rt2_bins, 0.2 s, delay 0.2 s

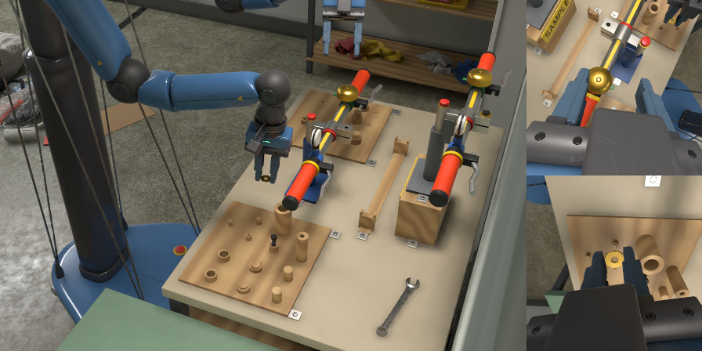R 538 -148 118, -5 -5 -100, 98 21 -6, 23. L 610 119 307, 20 -59 -78, -95 -32 0, 58. Base. Camera 1016 -1218 1088, -32 70 -64, 91 40 -1

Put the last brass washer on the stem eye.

0 147 154 151 129 130 146 202 128 128 128 128 128 128 98 128 128 128
